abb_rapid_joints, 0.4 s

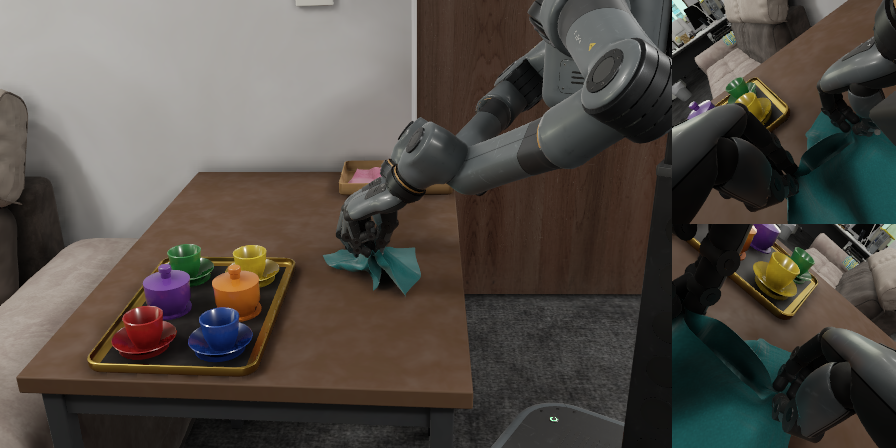R joints 48 -1 -88 82 12 -63 72, 391 267 14, -2 4 -100, 81 58 0, 3, tips 19 42 118, 25 62 123, 6 62 121, -13 42 60. L joints -61 63 0 140 -3 -37 78, 313 355 70, 8 -14 -99, -94 -34 -3, 0, tips 16 -37 124, 24 -51 125, 6 -54 122, -14 -43 56. Torso joints 659. Base. Camera -338 1290 584, 57 -73 -38, -80 -60 -4
T_ROB_R: MoveAbsJ [48.4,-1.1,-87.9,81.6,12.0,-63.3,72.2], vmax, fine, tool0;
T_ROB_R: g_MoveTo 2.8;
T_ROB_R: Set_thumb [18.7,42.5,117.8];
T_ROB_R: Set_index [24.9,62.1,122.6];
T_ROB_R: Set_middle [5.6,61.5,121.0];
T_ROB_R: Set_ring [-13.4,41.6,59.8];
T_ROB_L: MoveAbsJ [-61.2,62.9,0.4,140.0,-2.5,-37.0,78.3], vmax, fine, tool0;
T_ROB_L: g_MoveTo 0.0;
T_ROB_L: Set_thumb [16.3,-37.1,123.7];
T_ROB_L: Set_index [23.8,-51.1,125.0];
T_ROB_L: Set_middle [5.6,-54.0,122.3];
T_ROB_L: Set_ring [-13.5,-42.7,56.2];
Set_torso [659.3];
Set_base [0.0,0.0,0.0];

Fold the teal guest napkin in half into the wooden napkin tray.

T_ROB_R: MoveAbsJ [47.8,-0.6,-88.4,82.5,11.3,-63.5,72.6], vmax, fine, tool0;
T_ROB_R: g_MoveTo 0.0;
T_ROB_R: Set_thumb [18.6,49.5,116.9];
T_ROB_R: Set_index [23.7,53.9,121.1];
T_ROB_R: Set_middle [5.6,53.5,120.7];
T_ROB_R: Set_ring [-13.4,42.6,57.4];
T_ROB_L: MoveAbsJ [-61.2,62.9,0.5,140.0,-2.5,-37.0,78.3], vmax, fine, tool0;
T_ROB_L: Set_thumb [19.8,-62.2,113.2];
T_ROB_L: Set_index [22.7,-35.3,117.9];
T_ROB_L: Set_middle [5.6,-48.4,119.0];
T_ROB_L: Set_ring [-13.4,-42.3,56.3];
